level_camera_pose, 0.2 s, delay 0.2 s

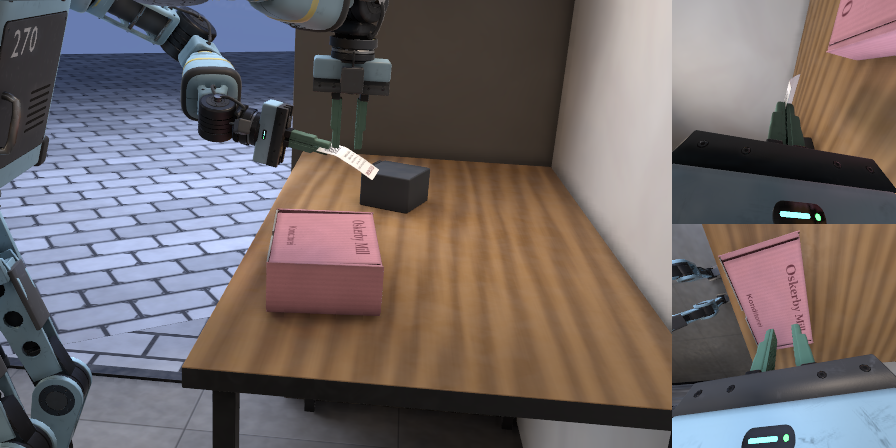R 29 250 1147, -1 100 0, 100 1 1, 22. L -8 316 1378, 96 17 -22, -16 99 4, 0. Base. Camera 480, 2 32 95, 100 -5 0
R507563537499600500600501501022 L498579594596517478484599504000 B500500500

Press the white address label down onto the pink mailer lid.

L494580570598517487483599503000
